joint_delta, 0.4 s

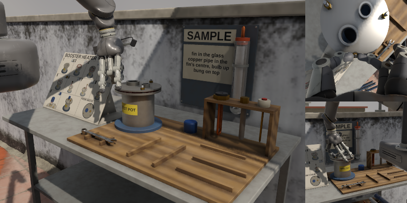R joints -66 57 -48 93 23 57 133, 592 280 182, 11 -16 -98, -78 -62 1, 9, tips 0 -19 158, 30 109 168, 0 14 159, -30 110 169. Torso joints 905. Base. Camera -30 -565 385, 67 70 -26, 72 -69 0

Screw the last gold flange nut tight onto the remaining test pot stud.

R548460599495356455153504t500499500i500504498m500502500r500506495 B500500500
